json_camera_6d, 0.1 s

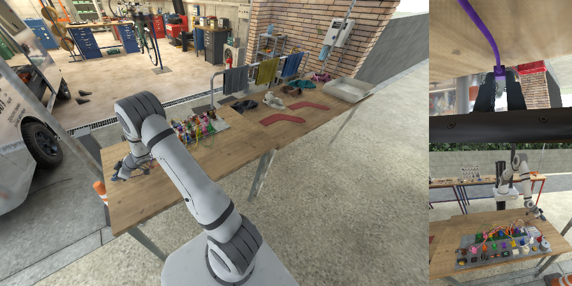R -505 174 786, -77 53 36, 14 69 -71, 13. Base. Camera 708, 0 -72 -70
{"arm": {"position": [-0.505, 0.174, 0.786], "rotation": [0.624, 0.492, 0.607, 0.143, 0.692, -0.707], "gripper": 0.013}, "base": [0.000, 0.000, 0.000]}

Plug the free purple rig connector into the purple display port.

{"arm": {"position": [-0.503, 0.141, 0.760], "rotation": [0.655, 0.397, 0.643, 0.205, 0.726, -0.657], "gripper": 0.000}, "base": [0.000, 0.000, 0.000]}
